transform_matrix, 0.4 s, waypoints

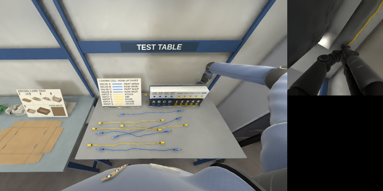R 860 -610 43, 3 0 -100, 87 49 3, 0, tips 0 21 172, 15 28 192, -15 28 192. Base. Head -1 48. Camera 137 -11 853, 66 -1 -75, -2 -100 -1
matrix: -0.493 0.869 0.031 0.860 0.870 0.493 -0.002 -0.610 -0.017 0.026 -1.000 0.043; gripper: 0.000; thumb: 0.000 0.021 0.172; index: 0.015 0.028 0.192; middle: -0.015 0.028 0.192
base: 0.000 0.000 0.000
head: -0.017 0.840

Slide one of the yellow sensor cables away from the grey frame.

matrix: -0.493 0.869 0.031 0.860 0.870 0.493 0.000 -0.610 -0.016 0.026 -1.000 0.034; thumb: 0.000 0.043 0.154; index: 0.015 0.017 0.191; middle: -0.015 0.015 0.190
